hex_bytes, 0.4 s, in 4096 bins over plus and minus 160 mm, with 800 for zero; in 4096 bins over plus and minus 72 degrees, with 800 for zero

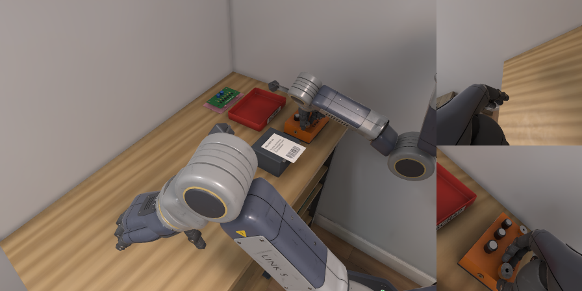R 243 622 695, 1 100 0, 58 0 81, 26, tips 15 26 124, 24 67 125, 6 67 126, -10 41 66, -21 39 59. L -123 420 213, 0 100 0, 96 0 -28, 96, tips 15 12 123, 21 -106 124, 4 -106 125, -13 -107 122, -28 -104 102. Base. Camera 697, -6 71 70, 100 9 0

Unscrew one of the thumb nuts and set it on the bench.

8057FE80B8018086E7F568018587E87F57D67F08007CF7E4800800800800800800800800800800800800000800800800800800800800800800800800800800800800800800800
